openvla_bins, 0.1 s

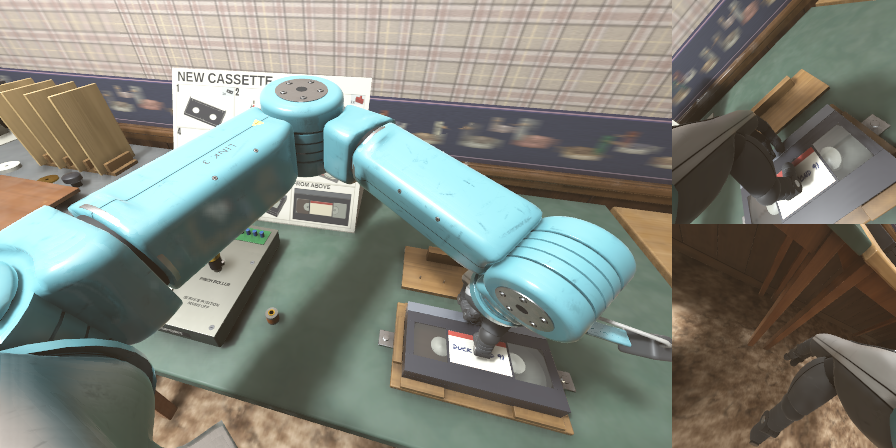R 346 571 164, -20 85 49, 67 -25 70, 96, tips 15 -12 123, 21 106 124, 4 106 125. L 193 153 386, -2 85 53, -23 51 -83, 10, tips 17 -28 107, 18 -62 105, 7 -44 74. Base. Head 44 41. Camera 1138, 0 -75 -66

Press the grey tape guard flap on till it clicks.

128 128 128 128 128 128 255 128 128 128 128 128 128 128 128 128 128 128 128 128 128 128 39 128 128 128 128 127 128 128 128 128 128 128 128 128 128
